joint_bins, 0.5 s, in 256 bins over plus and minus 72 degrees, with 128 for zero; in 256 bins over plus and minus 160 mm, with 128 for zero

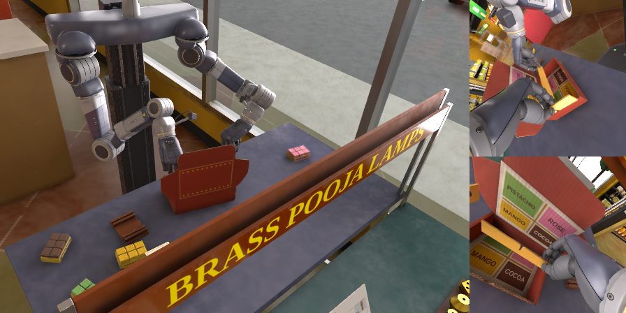R joints -27 21 -15 110 -22 -103 40, 428 -8 119, 0 3 -100, 99 -12 0, 0, tips 15 41 124, 24 55 125, 6 54 125, -10 43 56, -22 41 51. L joints 60 55 -66 96 88 -93 -70, 439 199 149, 16 -2 -99, 12 99 0, 0, tips 15 -39 124, 25 -52 125, 6 -54 125, -10 -43 56, -22 -42 51. Torso joints 585. Base. Camera 1360 -401 963, -66 45 -60, 51 86 7

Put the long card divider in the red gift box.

127 117 126 117 124 147 138 0 128 128 128 128 128 128 128 128 128 128 128 128 128 128 128 128 128 128 128 128 128 128 0 128 128 128 128 128 128 128 128 128 128 128 128 128 128 128 128 128 128 128
